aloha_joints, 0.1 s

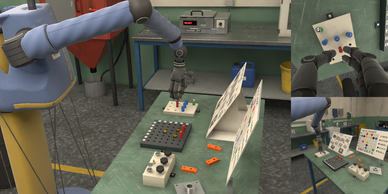R joints 108 -7 -125 82 -59 25 -60, 754 187 84, -5 -7 -100, -51 -85 9, 18, tips 0 -21 176, 15 19 178, -15 19 178. Torso joints 749. Base. Camera 871 -1678 945, -15 90 -42, 99 14 -6
[1.878, -0.121, -2.186, 1.439, -1.032, 0.431, -1.043, 0.12, 0.000, -0.021, 0.176, 0.015, 0.019, 0.178, -0.015, 0.019, 0.178, 0.749, 0.000, 0.000, 0.000]

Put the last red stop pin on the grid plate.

[1.874, -0.125, -2.189, 1.437, -1.033, 0.430, -1.043, 0.12, 0.000, -0.022, 0.176, 0.015, 0.019, 0.178, -0.015, 0.019, 0.178, 0.749, 0.000, 0.000, 0.000]
